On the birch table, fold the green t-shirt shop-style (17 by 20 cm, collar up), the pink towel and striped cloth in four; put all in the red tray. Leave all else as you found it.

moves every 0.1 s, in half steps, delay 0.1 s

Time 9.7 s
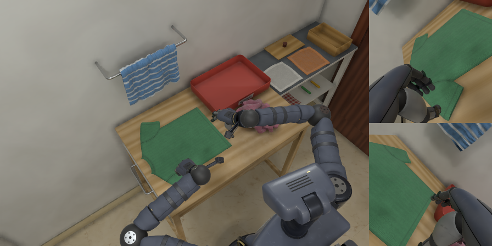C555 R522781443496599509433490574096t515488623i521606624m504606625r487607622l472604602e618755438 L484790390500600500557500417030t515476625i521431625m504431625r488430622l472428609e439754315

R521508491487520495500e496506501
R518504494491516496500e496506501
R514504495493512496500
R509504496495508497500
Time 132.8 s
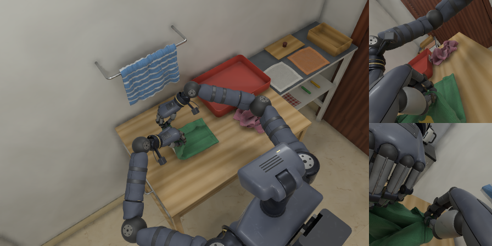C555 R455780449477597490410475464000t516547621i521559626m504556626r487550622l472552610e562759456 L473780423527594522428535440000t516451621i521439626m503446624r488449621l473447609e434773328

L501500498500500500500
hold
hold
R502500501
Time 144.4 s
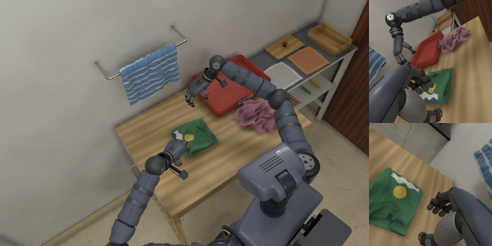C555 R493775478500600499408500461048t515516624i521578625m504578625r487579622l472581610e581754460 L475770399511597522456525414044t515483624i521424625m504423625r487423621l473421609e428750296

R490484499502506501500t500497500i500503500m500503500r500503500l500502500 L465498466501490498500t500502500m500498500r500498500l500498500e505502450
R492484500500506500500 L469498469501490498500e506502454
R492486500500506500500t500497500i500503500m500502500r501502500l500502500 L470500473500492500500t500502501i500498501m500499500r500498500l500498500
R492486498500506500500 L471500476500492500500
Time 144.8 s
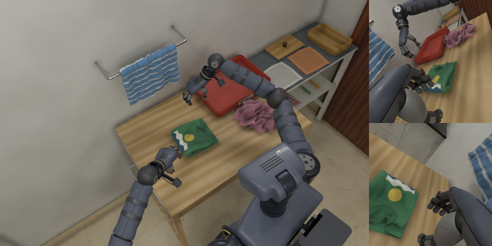C555 R491771478500600500406500465053t515513624i521581625m504581625r487582622l472583610e579751460 L468770392511597524463526411048t515485624i521422625m504421625r487421621l473419609e429750286

R494490498r500501500 L478500480500494500500t500501500i500499500
hold
hold
L501500502500500500500
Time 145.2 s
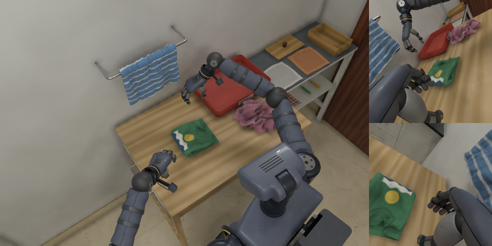C555 R490770478500600500405500467056t515511624i521582625m504582625r487583622l472585610e579751460 L464770388510597524466526410050t515486624i521421625m504421625r487420621l472418609e429751282

hold
hold
R494500492i500499500
R490502485501498498500t500501500r500499500l500499500
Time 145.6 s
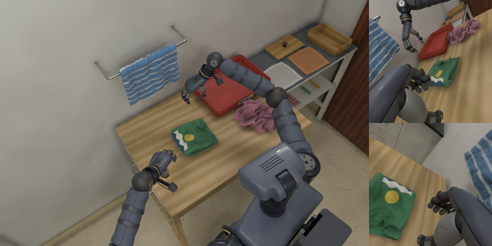C555 R490770478500600500405500467056t515511624i521582625m504582625r487583622l472585610e579751460 L464770389510597524466526410050t515486624i521421625m504421625r487420621l472418609e429751282

R487504480
R485504479501496498500e490496497
R485506478501496498500t500501500i500499500m500499500e492492498
R483506477501496498500r500499500l500499500e490494497
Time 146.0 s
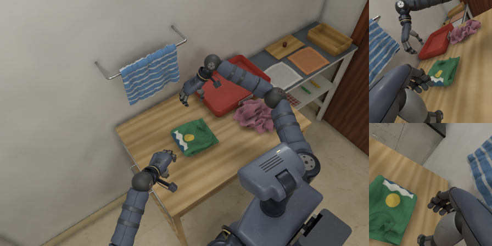C555 R487771474502600500406502465055t515512624i521582625m504582625r487582622l472584610e576750460 L464770389510597524466526410050t515486624i521421625m504421625r487420621l472418609e429751282

R480508472502498499500t500506500i500497500m500498500e486500498
R479510470503496497500t500501500i500500501m501500500r500498500l500499500
R480512468501496496500t501507500i500496500m500498500
R478514465501496496500t501500500i500499500m500499500r500498500l500499500
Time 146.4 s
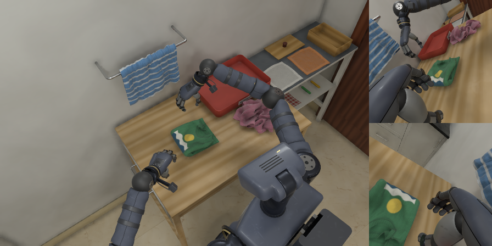C555 R483773467504600502407505463050t515515624i521580626m504580625r487580622l472582610e573750459 L464770389510597524466526410050t515486624i521421625m504421625r487420621l472418609e429751282

R477518463501496496500t500505500i500497500m500498500
R477520461501494496500t500499500i500499500m500499500l500498499
R478522459501494496500t499499500i500499500m500499500r500499500
R478524459503494497500m500499500r500499500l500499500
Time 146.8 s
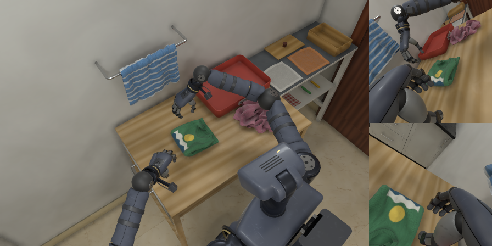C555 R478777460507600503409507459045t515518624i521577625m504579625r487579622l472580609e569752458 L464770389510597524466526410050t515486624i521421625m504421625r487420621l472418609e429751282

R478526459503496497500t500499500m500499500
R480528459501496496500r500499500l500499500
R480532458501494496500m500499500
R482534458501494496500r500499500e485508494
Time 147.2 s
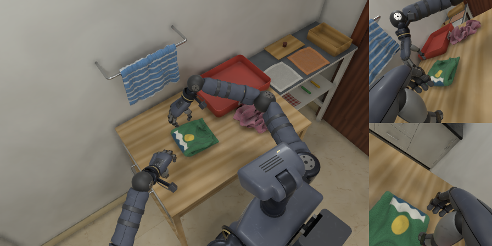C555 R474782452510599504411511456046t515516624i521577625m504578625r487578622l472579609e564754457 L464770389510597524466526410050t515486624i521421625m504421625r487420621l472418609e429751282

R485538457503496497500t500505500i500497500m500499500e489510495
R488540460503496497500t500500501i500499500e486514496
R492542467501496498500t500500501e490518497
R496542476t500498500e498516499
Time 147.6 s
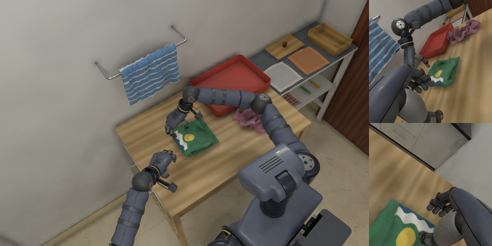C555 R470790443512599506413514453043t515518625i521576625m504577625r487578622l472579609e561756456 L464769389510597524466526410050t515486624i521421625m504421625r487420621l472418609e429750282

R497544487500498500500
R499538498
R500536500500500500500
R502534501
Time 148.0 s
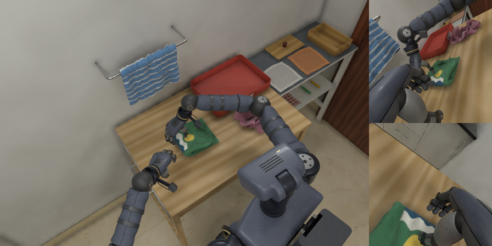C555 R470799441512599507413514452045t515517625i521576625m504577625r487578622l472579609e562761456 L464770389510597524466526410050t515486624i521421625m504421625r487420621l472418609e429751282

R500532500
R500528500
R500526500
R502524501
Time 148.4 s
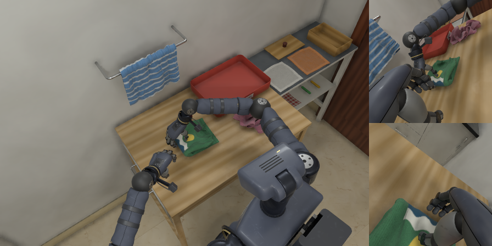C555 R470806441512599506413514453045t515517624i521576625m504577625r487578622l472579609e562764456 L464770389510597524466526410050t515486624i521421625m504421625r487420621l472418609e429751282

R500522500
R500520500
R500514500
hold
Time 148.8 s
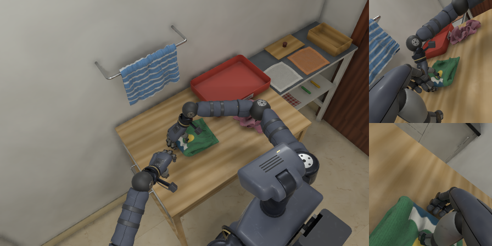C555 R470811441512599506413514453045t515517624i521576625m504577625r487578622l472579609e562766456 L464770389510597524466526410050t515486624i521421625m504421625r487420621l472418609e429751282

hold
hold
Rt500501500
hold
hold
R499498502
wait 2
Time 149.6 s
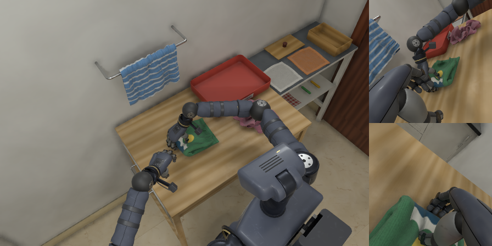C555 R470811441512599507413514453044t515517625i521576625m504577625r487578622l472579609e562766456 L464770389510597524466526410050t515486624i521421625m504421625r487420621l472418609e429751282

hold
R502500501t500503500i500499500m500499500r500493500l500494500
R504500501501500498500t501511498i500495499m500497499
R506502502501500496500t500504500i500498500m500499500
R504500501503500497500t501518496i500490499m500494499r500497500l500497500
R504500501503500497500t503531489i500483496m500490498l500497500
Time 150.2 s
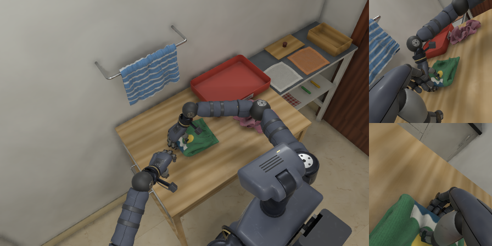C555 R471811441514599507413516453035t515524624i521573625m504575625r487571622l472573609e562766456 L464770389510597524466526410050t515486624i521421625m504421625r487420621l472418609e429751282

Rt504539482i499477493m500487496r500497500l500497500
R503502503501500496500t503526488m500489497r500495500l500495500
R503500503503500495500t501510497i500490498m500494500r500494500l500494500
R504500501503500495500t501503501i500492499m500497501r500494500l500494500
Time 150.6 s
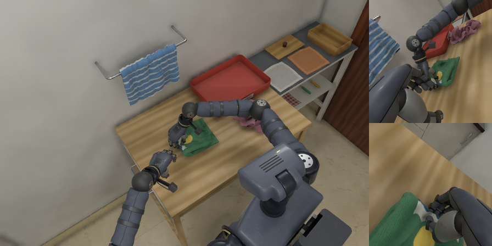C555 R472811442516598509414518453000t516548617i520562623m504563622r487567622l472569609e561765455 L464770389510597524466526410050t515486624i521421625m504421625r487420621l472418609e429751282

R502500501504500493500t500500502i500492499r500495500l500495500
R502500501504500493500t500497502i500494499m500498500r500495500l500495500
R501500502504500493500t499496502
R503500503504500493500t499494502i500497499m500499500r500499500l501499500
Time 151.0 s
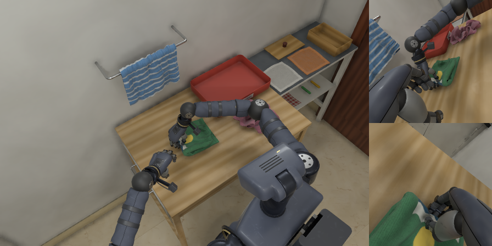C555 R472811442521597511415524454002t516545620i521561625m504562624r487560622l472562609e559764455 L464770389510597524466526410050t515486624i521421625m504421625r487420621l472418609e429751282

R504500501504500491500t499488504i500502501m500500501r500503500l501503500
R502500501507500489500t499487504
R502500501507500489500t499492503i500501501m500499501r500501500l500501500
R502500501507500489500t501508498i500496499m500499500r500496500l500496500
